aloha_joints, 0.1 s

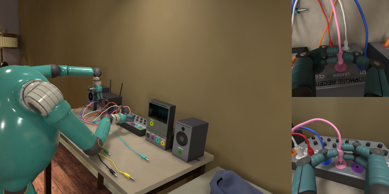R joints 45 7 -39 78 -35 -39 151, 657 43 89, 96 25 -12, 26 -96 5, 5, tips 0 -12 128, 12 9 129, -12 11 130. L joints 81 62 -66 69 84 -86 -71, 584 367 117, 11 7 -99, 9 99 8, 5, tips 0 12 129, 12 -10 130, -12 -11 130. Torso joints 485. Base. Camera -238 -1085 554, 66 72 -22, 75 -65 9
[1.410, 1.081, -1.153, 1.205, 1.467, -1.505, -1.237, 0.04, 0.000, 0.012, 0.129, 0.012, -0.010, 0.130, -0.012, -0.011, 0.130, 0.787, 0.130, -0.673, 1.362, -0.617, -0.674, 2.636, 0.04, 0.000, -0.012, 0.128, 0.012, 0.009, 0.129, -0.012, 0.011, 0.130, 0.485, 0.000, 0.000, 0.000]

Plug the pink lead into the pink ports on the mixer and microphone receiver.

[1.429, 1.042, -1.156, 1.127, 1.460, -1.504, -1.274, 0.00, 0.000, -0.004, 0.118, 0.012, 0.002, 0.122, -0.012, 0.004, 0.122, 0.758, 0.091, -0.629, 1.326, -0.650, -0.627, 2.612, 0.00, 0.000, 0.004, 0.118, 0.012, -0.004, 0.122, -0.012, -0.003, 0.122, 0.485, 0.000, 0.000, 0.000]
